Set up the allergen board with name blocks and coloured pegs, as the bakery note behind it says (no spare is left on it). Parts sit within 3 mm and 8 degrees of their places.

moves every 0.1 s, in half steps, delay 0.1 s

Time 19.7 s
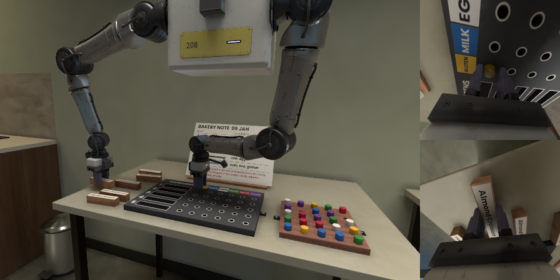C509 R381587487500600501542499591025e366462480 L491586476500600500467500405029e552528424

R544460498498498499500 L555474445e556512443
R570474498 L567482433e566510431
R588488497500498500500 L574492426e574502429
R595496500500496500500 L574498426e576496430
R598500499 L574500426
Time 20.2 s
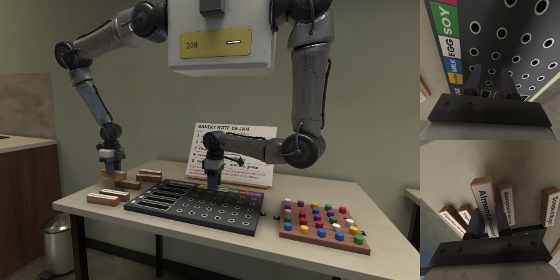C509 R398578487500600500540500592025e365456481 L507581460500600500467500405034e567530409

R598500499500498500500 L573502428
R598500499500496500500 L571502427
R598500499 L571500427
R598500499500498500500 L571500427e570464431
R598500499501498498500e531564501 L574502426e569458433
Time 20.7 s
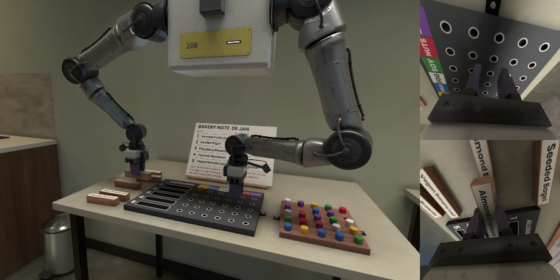C509 R424578486500600500537500593025e370469482 L527581439500600500467500405034e588525391

R596500498500496500500e534568498 L574502426e571454438
R598500499500496500500 L573500428
R600500500 L572500430
R595502500500498500500 L570500428
R582506498500496500500 L567504429
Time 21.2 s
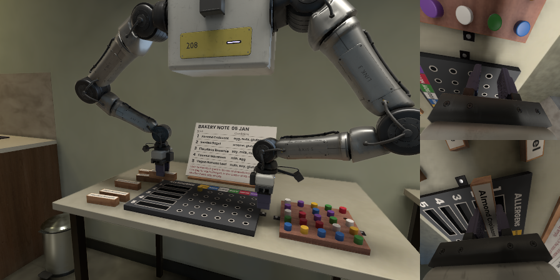C509 R452578486500600500535500594025e380488483 L547581420500600500467500405034e608512375

R566514497500496500500 L561508435
R542528498 L547518452e532458473
R523538501 L531524470
R506530502 L513520484
R500516500 L505512496
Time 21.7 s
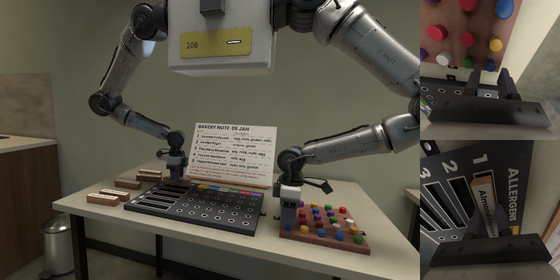C509 R465585486500600500533500594025e392500484 L560585406500600500467500405034e619499367

R500506500
R500502500
hold
hold
R500504500 L499514502
R500510500 L500528500500500500466
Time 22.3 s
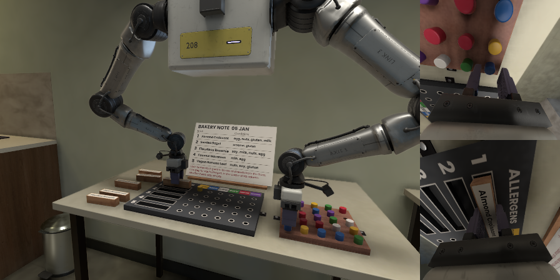C509 R465587486500600500533500594025e393501484 L560586406500600500467500405034e619499367

R498512499 L500526500
R498510499 L500518500
R500506500
L500502500
hold
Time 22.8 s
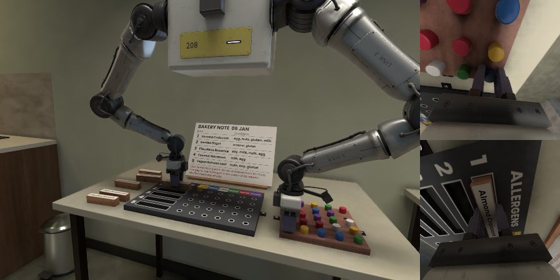C509 R465589486500600500533500594025e394502483 L560591406500600500467500405020e617501368

hold
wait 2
R500508500
R500514500
R500512500
R500508500500500500510e501506491
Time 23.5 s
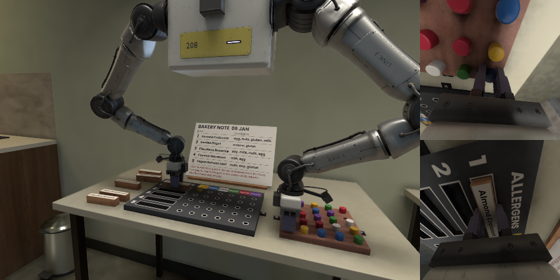C509 R465591486500600500533500594025e394503483 L560591406500600500467500405018e617501368

hold
hold
hold
R500498500 L500498500
R500482500 L500482500
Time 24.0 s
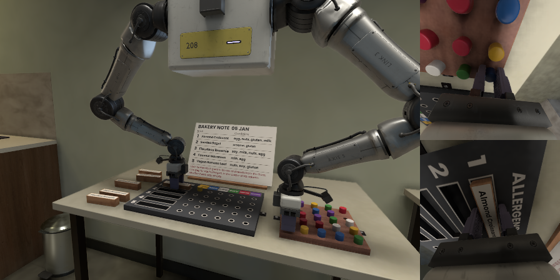C509 R465592486500600500533500594035e395503482 L560591406500600500467500405020e617501368

R497466501500498500505 L496462502
R489460510 L486452515
R476464518500498500500 L471452534
R464470527 L449462560e468538520
R456478531500498500500 L432474575e445560534
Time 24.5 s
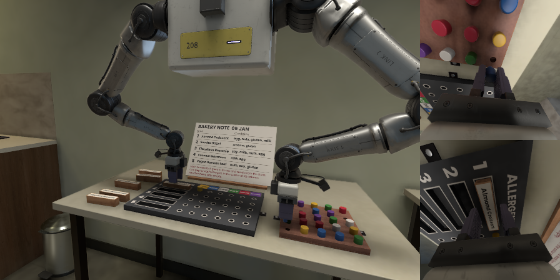C509 R462584487500600500532500595040e390499484 L557582409500600500467500405020e618501369

R451488535500498500500 L425488583e434570548
R453496536500496500500 L426498586e430568557
R454500535 L426500586e427562562
R454500535500498500500 L427500584e424554566
R451500535500498500500 L427500584e425548568
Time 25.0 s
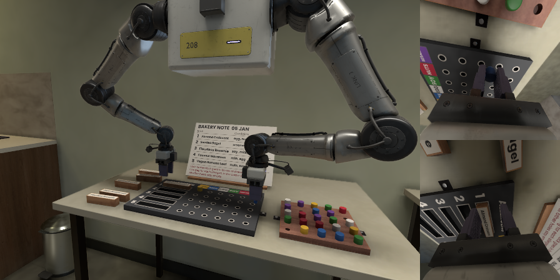C509 R450581497500600500529500596040e383489486 L537578431500600500467500405020e601518382

R454500535500498500500 L427500584e423540572
R454500535500498500500 L426500586e422534573
R454500535500496500500 L427498584
R451500535 L427498584
R454500535500498500500 L428500582
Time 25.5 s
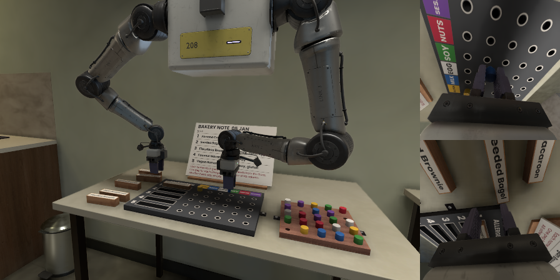C509 R437581506500600500527500596040e378481488 L517578455500600500467500405020e579529402

R455504533500498500500 L437508571
R460510529500498500500 L450516556
R470520521500498500500 L470528535
R480524513500498500500 L484536518e476498511
R492520505 L496528507e486500500
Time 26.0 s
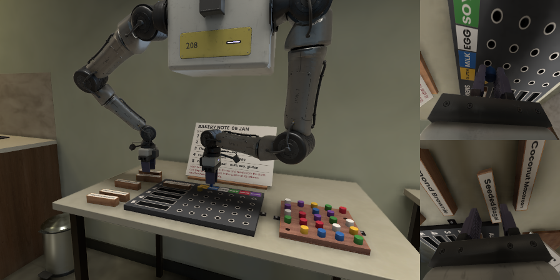C509 R425583515500600500525500597040e377477489 L502582472501600500467500405020e563529419

R497512501 L497516501
L500506500
L500502500
hold
hold
R506508502500496500500
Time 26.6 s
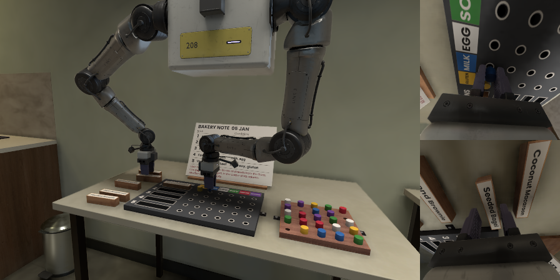C509 R424586515500600500525500597040e378478489 L501586473500600500467500405020e561529419

R511516502500494500500
R509522501500496500500 L500504500
R502522501500498500461 L499508502
R498520499 L496512502
R500516500 L499512502
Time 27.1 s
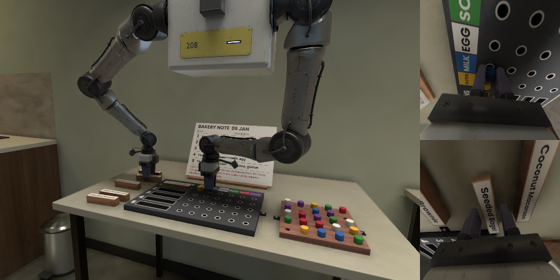C509 R426590516500600500522500598040e380482489 L501587473500600500467500405020e561529419

R500508500
hold
hold
hold
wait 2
R500502500 L500508500
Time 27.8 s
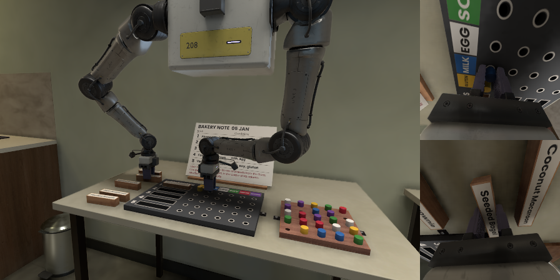C509 R426592516500600500522500598025e381483489 L501589473500600500467500405020e561529419

L500514500
L500512500
L500508500500500500510
hold
hold
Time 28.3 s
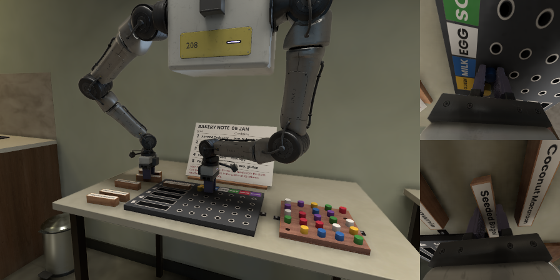C509 R426592516500600500522500598025e381483489 L501591473500600500467500405020e560529419

hold
R500498500 L500496500
R500480500e490490494 L500482500
R501458498 L506468499500500500504
R503446495 L524462492
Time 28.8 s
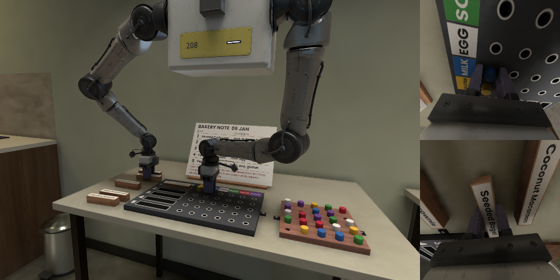C509 R426591516500600500521500598025e380483488 L501590473500600500467500405030e561529419

R512446489500502500500 L547464485
R532460466500504500500 L576472475
R548476443500504500500 L592482469e580496454
R561488427500506500500 L600492467500500500500e580490449
R566494423500506500500 L600498467e584484452
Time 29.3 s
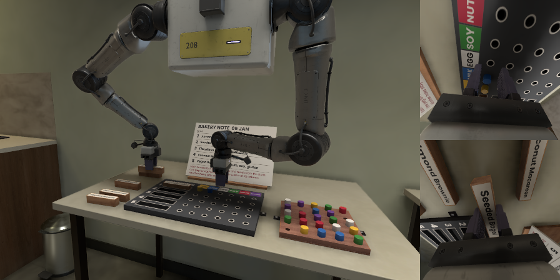C509 R432579508500600500524500597025e376477488 L516581468500600500467500405034e575529412

R567498422498506499500 L599500468e583478456
R568502420498506499500 L599502468e580474457
R567502422500506500500 L599502468e579468455
R566502423500504500500 L599500468e576462456
R558506433500504500500 L599500468e575458458
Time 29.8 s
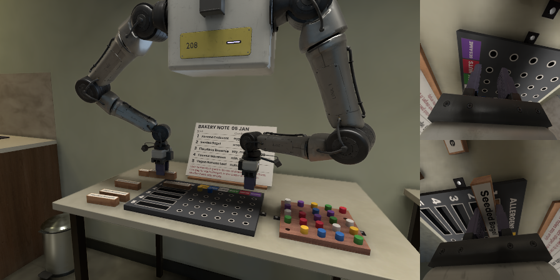C509 R450578487500600500529500596025e381488483 L543581460500600500467500405034e597523400

R545512445500506500500 L599502468e571454460
R529526466 L593504470e564454463
R514538483 L585508471e556456469
R504534493 L565518480e537468479
R501524498 L544524488e518482488
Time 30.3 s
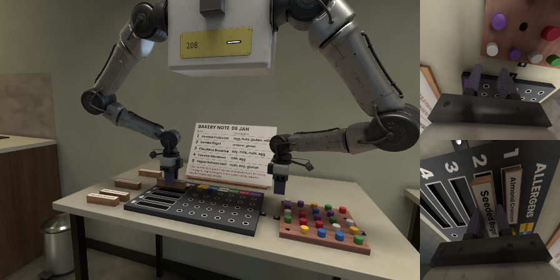C509 R461584475500600500532500595025e388499479 L569582451500600500467500405034e616510389

R499518502 L518520495
R497516501 L506512499
hold
R500502500
hold
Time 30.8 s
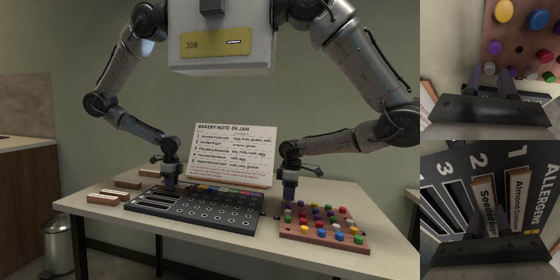C509 R461589474500600500532500595025e390501478 L575586449500600500467500406034e618508387

hold
R500506500 L500514500
R500512500 L500528500500500500479
R500512500 L500526500
R500508500 L498518499
hold
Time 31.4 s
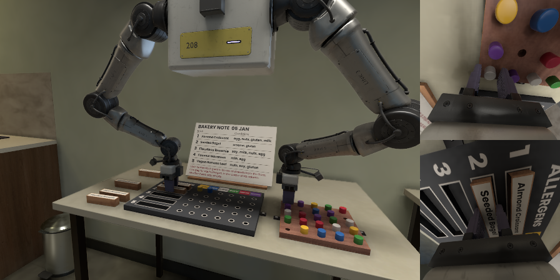C509 R461591474500600500532500595025e391502478 L575590449500600500467500406034e617509388

L500502500
hold
R500504500500502500510
L500500500500500500468
R500502500500500500500
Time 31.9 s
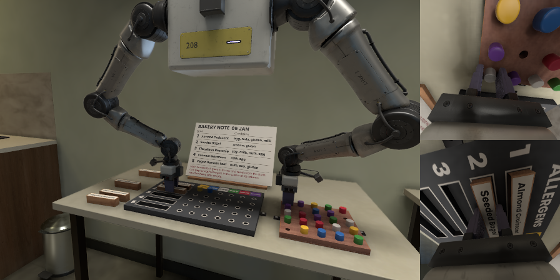C509 R461591474500600500533500594025e391502478 L575591449500600500467500405023e616510388

hold
hold
hold
R500498500 L500496500
R500484500 L500480500
